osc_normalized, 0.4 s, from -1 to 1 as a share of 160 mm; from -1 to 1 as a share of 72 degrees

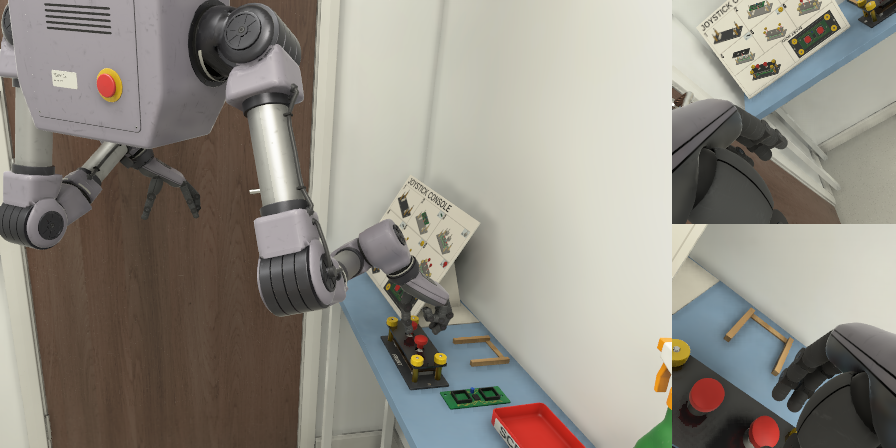R 307 -457 901, 0 0 -100, 60 -80 0, 38, tips 15 20 124, 23 73 125, 5 73 125, -11 40 66, -27 38 60. L 320 189 1018, 0 0 -100, -70 72 0, 96, tips 15 12 123, 26 -105 124, 5 -106 125, -16 -106 122, -40 -102 103. Base. Camera -721 -684 1484, 87 37 -34, 41 -91 6

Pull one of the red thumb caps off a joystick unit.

[0.002, 0.003, -0.140, 0.000, 0.000, -0.003, 0.21, 0.000, 0.000, 0.000, 0.000, 0.000, 0.000, 0.000, 0.000, 0.000, 0.000, 0.000, 0.000, 0.000, 0.000, 0.000, 0.000, 0.000, 0.000, 0.000, 0.000, 0.000, -1.00, 0.000, 0.000, 0.000, 0.000, 0.000, 0.000, 0.000, 0.000, 0.000, 0.000, 0.000, 0.000, 0.000, 0.000, 0.000, 0.000, 0.000, 0.000]
